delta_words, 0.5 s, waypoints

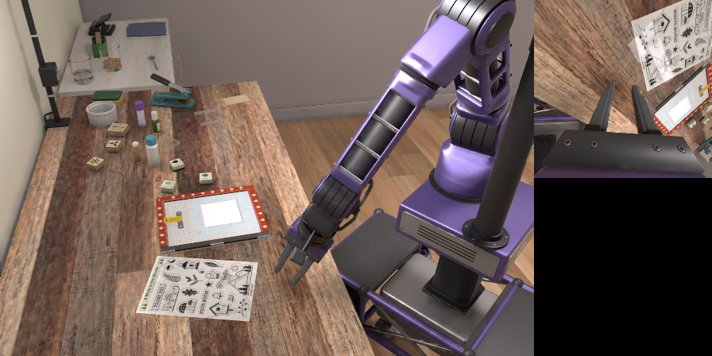R 44 748 711, -31 94 16, -80 -35 49, 32. Camera 795, 0 58 81, 100 0 0

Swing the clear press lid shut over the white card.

R right 12 down 31 near 34 tipnear 1 cw 5 tipright 4
